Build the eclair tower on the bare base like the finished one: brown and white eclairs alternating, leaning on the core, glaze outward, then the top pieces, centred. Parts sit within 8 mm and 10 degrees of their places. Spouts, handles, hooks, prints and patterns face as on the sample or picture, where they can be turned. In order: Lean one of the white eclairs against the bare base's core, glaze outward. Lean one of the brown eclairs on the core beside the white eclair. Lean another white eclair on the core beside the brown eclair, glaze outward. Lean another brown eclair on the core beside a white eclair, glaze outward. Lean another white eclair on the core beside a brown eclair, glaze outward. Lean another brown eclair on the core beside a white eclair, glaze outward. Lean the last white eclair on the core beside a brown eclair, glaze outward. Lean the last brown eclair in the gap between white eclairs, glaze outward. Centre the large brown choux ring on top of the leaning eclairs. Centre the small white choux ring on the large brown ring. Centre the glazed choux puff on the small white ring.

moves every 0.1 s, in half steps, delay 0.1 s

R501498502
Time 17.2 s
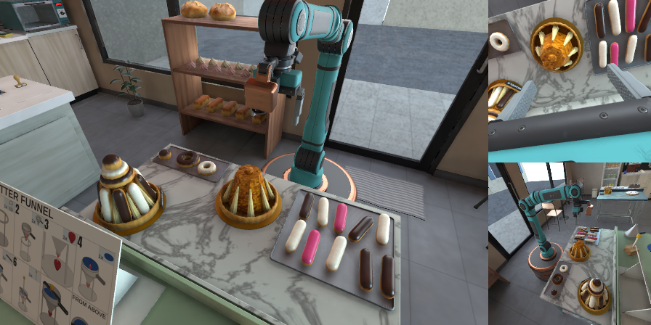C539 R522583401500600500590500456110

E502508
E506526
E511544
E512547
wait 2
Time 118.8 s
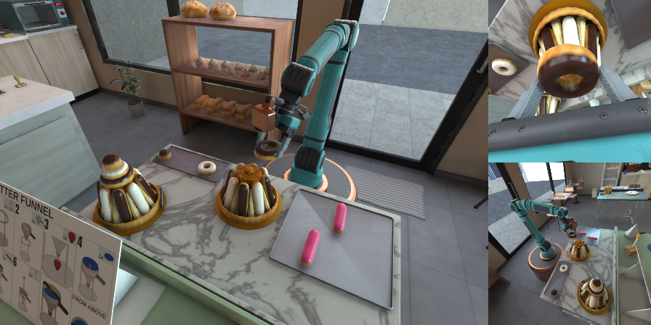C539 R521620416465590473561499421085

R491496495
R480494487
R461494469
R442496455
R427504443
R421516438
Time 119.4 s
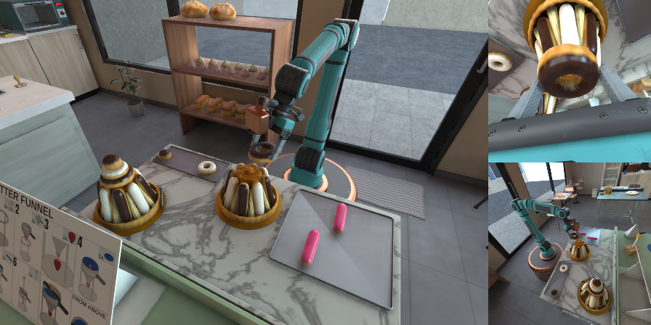C539 R515620410466590473561499421085

R435530450
R456542466
R477544484
R492540494
R498528499
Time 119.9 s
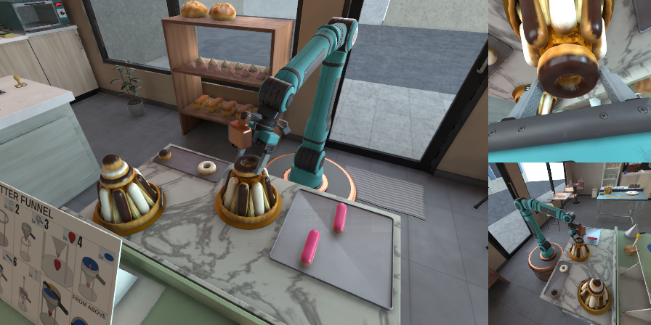C539 R504627402466590473561499421085

R500518500
hold
hold
hold
hold
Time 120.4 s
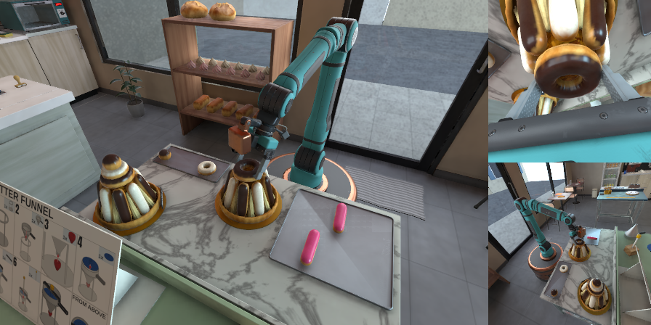C539 R504630402466590473561499421091

hold
hold
R499498502499500502516
hold
hold
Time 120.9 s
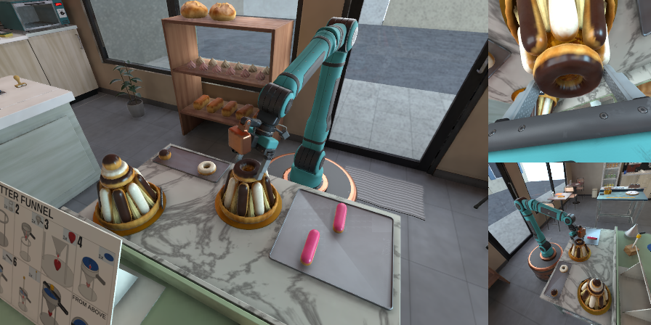C539 R504630402465590473561500421108

R502498501
R503494502
R505488504
R508470506
R511444509
R508428519
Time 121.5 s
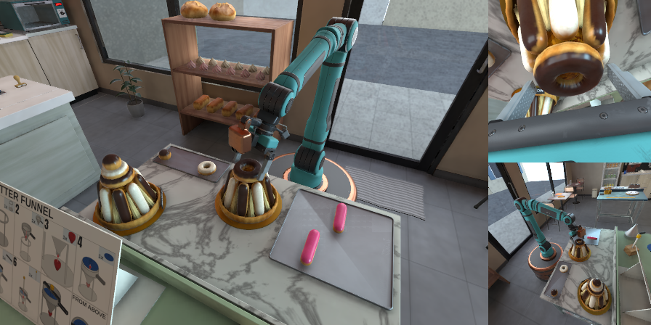C539 R504629402465589472561499421110

R495424532
R469436552500502500500
R437454578502506501500
R407476600500510503500
R390500614500514503500
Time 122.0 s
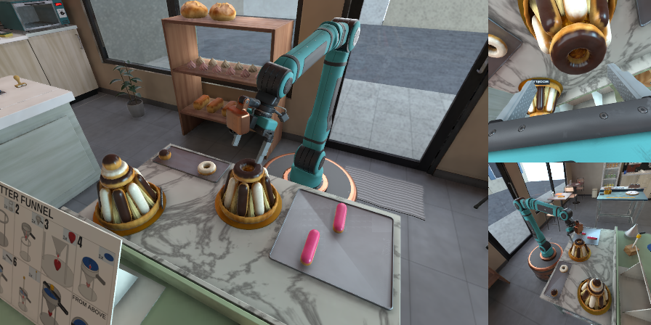C539 R501617409465589472561499421110

R382526619499518502500
R380552616499520502500
R384574610500520500500
R392594602502520501500
R403614591503520499500
